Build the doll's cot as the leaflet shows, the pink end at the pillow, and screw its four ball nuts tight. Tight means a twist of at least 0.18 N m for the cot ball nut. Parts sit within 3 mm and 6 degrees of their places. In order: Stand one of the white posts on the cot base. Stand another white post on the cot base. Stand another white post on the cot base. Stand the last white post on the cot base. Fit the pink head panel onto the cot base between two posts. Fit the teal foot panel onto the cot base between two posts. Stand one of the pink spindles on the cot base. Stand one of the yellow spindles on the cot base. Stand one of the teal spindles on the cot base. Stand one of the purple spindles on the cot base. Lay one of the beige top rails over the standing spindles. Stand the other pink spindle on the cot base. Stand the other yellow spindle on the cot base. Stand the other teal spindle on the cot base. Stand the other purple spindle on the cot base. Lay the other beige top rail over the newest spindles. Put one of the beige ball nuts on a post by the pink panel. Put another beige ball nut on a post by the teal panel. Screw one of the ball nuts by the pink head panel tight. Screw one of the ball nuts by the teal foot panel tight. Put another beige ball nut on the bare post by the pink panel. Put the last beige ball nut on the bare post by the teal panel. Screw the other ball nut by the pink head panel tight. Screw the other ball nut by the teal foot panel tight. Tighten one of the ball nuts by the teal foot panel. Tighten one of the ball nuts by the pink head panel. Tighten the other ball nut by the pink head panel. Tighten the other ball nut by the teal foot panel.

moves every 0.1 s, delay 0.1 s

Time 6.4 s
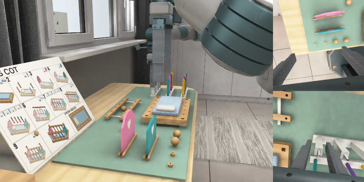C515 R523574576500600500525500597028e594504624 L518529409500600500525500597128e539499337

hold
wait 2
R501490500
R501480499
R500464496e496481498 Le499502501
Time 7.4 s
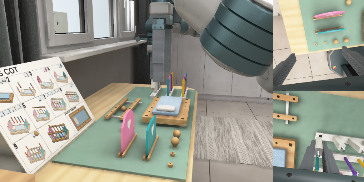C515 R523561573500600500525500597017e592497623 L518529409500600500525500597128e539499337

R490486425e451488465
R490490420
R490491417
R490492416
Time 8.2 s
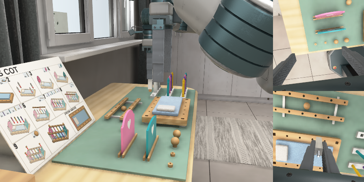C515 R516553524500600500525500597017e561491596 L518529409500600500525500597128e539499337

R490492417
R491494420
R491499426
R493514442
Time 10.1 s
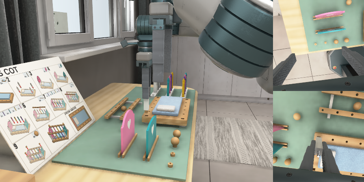C515 R510563482500600500525500597017e542495561 L518529409500600500525500597128e539499337

hold
R501503500
R502507500
R502511500
R501512500
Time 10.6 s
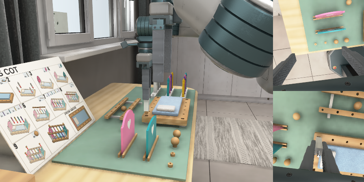C515 R510565482500600500525500597017e542496561 L518529409500600500525500597128e539499337

R501513500
R501512501
R501509501
hold
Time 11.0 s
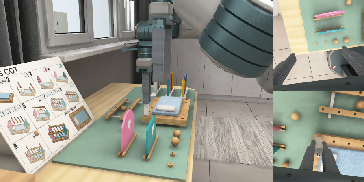C515 R510569482500600500525500597017e542498561 L518529409500600500525500597128e539499337

hold
hold
R501501501500500500518
hold
hold
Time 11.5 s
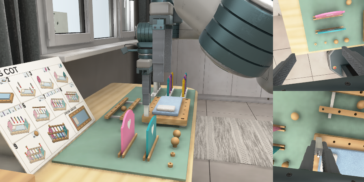C515 R510570482500600500525500597029e542499561 L518529409500600500525500597128e539499337

hold
R502494500
R501486500
R501470500
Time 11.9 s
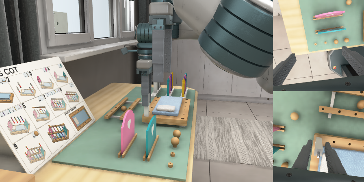C515 R510570482500600500525500597035e542499561 L518529409500600500525500597128e539499337

R501451501
R502440505
R503440513
R506453528
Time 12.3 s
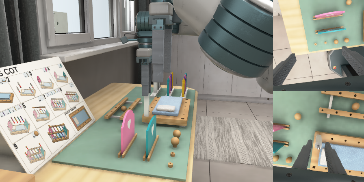C515 R510558482500600500525500597035e542492561 L518529409500600500525500597128e539499337

R509472548e518484541
R511488566e525493556
R513498577
R514503582500500500505
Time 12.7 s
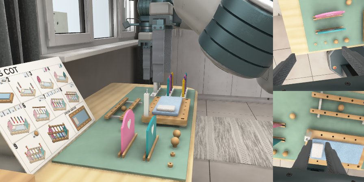C515 R512546494500600500525500597035e547485572 L518529409500600500525500597128e539499337

R515504583
R515504583
R515504583501500499497
R514505584
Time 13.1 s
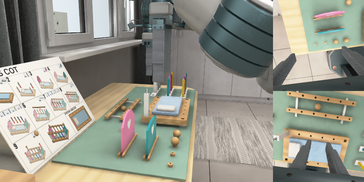C515 R516547521499600499525501597040e560487594 L518529409500600500525500597128e539499337

R514505584e551509552
R515505584e553508548
R515504584e553508543
R515505584e554507539
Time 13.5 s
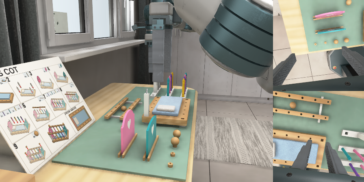C515 R520549547500600499525501597037e576490612 L518529409500600500525500597128e539499337

R514504584500500500505
R514505581
R513505576501500500497
R511508561501500500500
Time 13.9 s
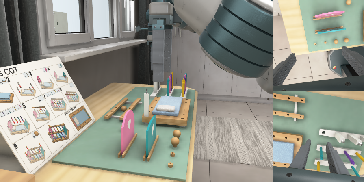C515 R524551574500600499525501597042e593493624 L518529409500600500525500597128e539500337

R508512542
R505513523
hold
R501504504
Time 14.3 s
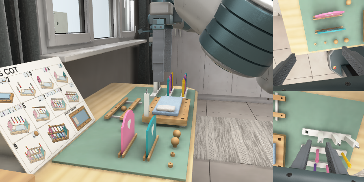C515 R527554590500600499525501597039e602496628 L518529409500600500525500597128e539500337

hold
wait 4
R501499499
R501499498
hold
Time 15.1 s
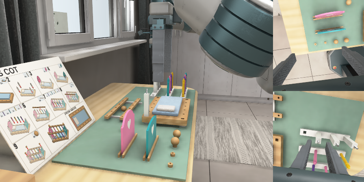C515 R527555591500600500525500597039e603496629 L518529409500600500525500597128e539500337

hold
hold
hold
R501508500
R501518500
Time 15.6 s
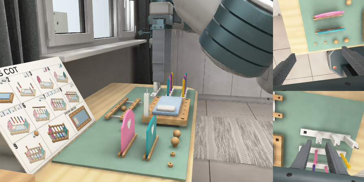C515 R527555591500600500525500597039e603496629 L518529409500600500525500597128e539500337

R501534500
R501544500e499516500
R501544500
R501536500
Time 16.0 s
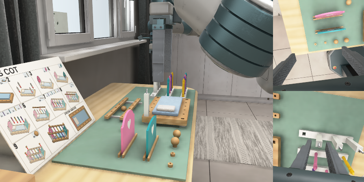C515 R527564591500600500525500597039e603500629 L518529409500600500525500597128e539500337

R501522500
hold
R501504500
R501501500500500501461
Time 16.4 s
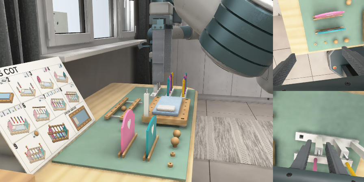C515 R527574591500600500525500597039e603503629 L518529409500600500525500597128e539499337

hold
hold
R501499500500500500500
hold
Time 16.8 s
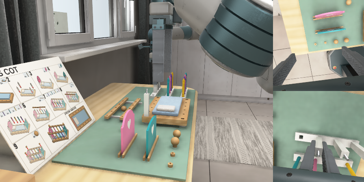C515 R527574591500600500525500597017e603503629 L518529409500600500525500597128e539499337

hold
R501490499
R501479499
R501460496
R502445491500502500500
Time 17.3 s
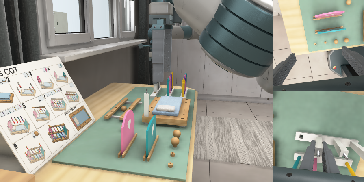C515 R527572591500600500525500597017e603503629 L518529409500600500525500597128e539499337

R504444476500516500500
R506452460500531500500e482478491
R508469447500543499500e476482488
R510481439500549499500e473484486
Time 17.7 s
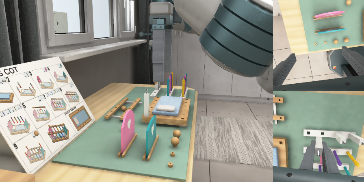C515 R528556585499600500538500592017e601496628 L518529409500600500525500597128e539499337

R511490434499551499500e469487483
R511493432499553500500
R512494430499554500500e464484477
R512494430499554500500e462480473
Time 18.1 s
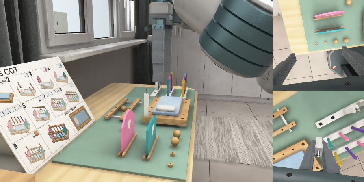C515 R530551565500600501581500559017e592491623 L518529409500600500525500597128e539499337

R512494429499554500500e460479469
R512494429499554500500
R512495430499555500500
R512494430500555500500
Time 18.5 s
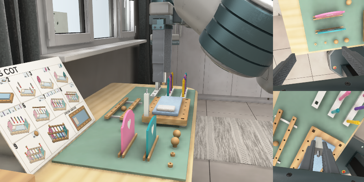C515 R534549542500600501600500503017e579484613 L518529409500600500525500597128e539499337

R512494429499555500500e458478452
R512494428500556500500
R512494426499557500500
R513494425499558500500
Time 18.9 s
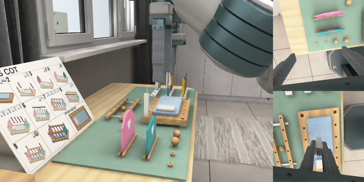C515 R537548519500600501584500445017e566477599 L518529409500600500525500597128e539499337

R513494423499560501500
R513495422500561501500
R512500425500561501500e474473429
R512507431499560500500
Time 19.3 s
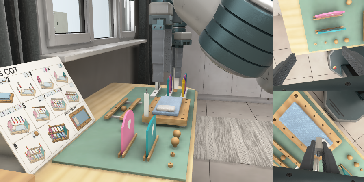C515 R541546495500600501533501406017e554469577 L518529409500600500525500597128e539499337

R510523446499547500500
R507540463499529500500
R504546479
R503541491
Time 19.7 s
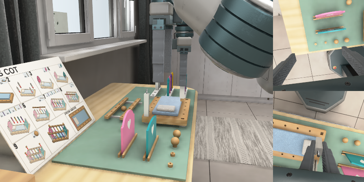C515 R544552475501600501479501402017e547466558 L518529409500600500525500597128e539499337

R502527497
R502514499
hold
hold
